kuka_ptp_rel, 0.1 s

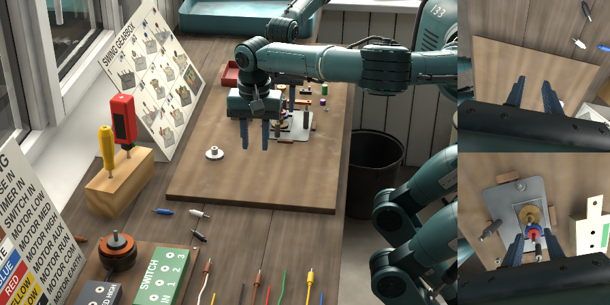R joints 89 14 -96 85 89 -83 -19, 470 -11 63, 0 0 -100, 100 -1 0, 38. L joints 118 50 -125 92 -72 79 125, 491 305 143, -1 0 -100, 100 0 -1, 32. Torso joints 292. Base. Camera 288 1635 973, 16 -83 -54, -98 -18 -2

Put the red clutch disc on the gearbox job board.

R: PTP_REL {A1 -0.20, A2 0.06, A3 -0.10, A4 0.06, A5 -0.19, A6 0.17, A7 0.04}
